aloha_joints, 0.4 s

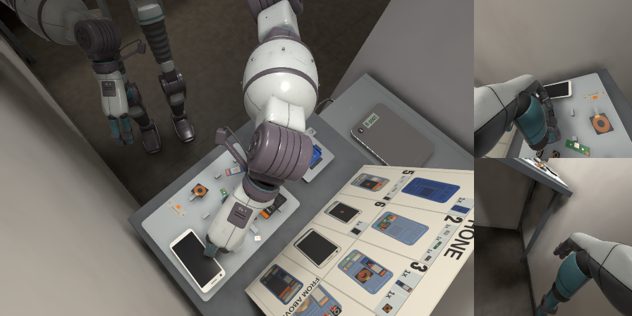R joints -15 15 -32 125 -32 -74 58, 322 -84 714, 1 1 -100, 94 -34 0, 119, tips 21 -14 152, 30 130 154, 6 130 154. L joints 47 21 -34 82 51 -69 -17, 754 59 863, -6 -6 -100, -69 73 0, 9, tips 24 -37 133, 26 -78 135, 8 -56 79. Torso joints 550. Base. Camera 832 25 1482, -33 19 -93, 38 92 5
[0.823, 0.365, -0.591, 1.439, 0.896, -1.199, -0.305, 0.08, 0.024, -0.037, 0.133, 0.026, -0.078, 0.135, 0.008, -0.056, 0.079, -0.262, 0.267, -0.556, 2.187, -0.567, -1.284, 1.010, 1.00, 0.021, -0.014, 0.152, 0.030, 0.130, 0.154, 0.006, 0.130, 0.154, 0.550, 0.000, 0.000, 0.000]

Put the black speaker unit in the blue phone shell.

[0.683, 0.388, -0.509, 1.674, 0.536, -1.258, 0.220, 0.00, 0.025, -0.042, 0.131, 0.027, -0.072, 0.134, 0.008, -0.056, 0.078, -0.260, 0.268, -0.555, 2.189, -0.566, -1.285, 1.010, 1.00, 0.021, -0.014, 0.152, 0.030, 0.130, 0.154, 0.006, 0.130, 0.155, 0.549, 0.000, 0.000, 0.000]
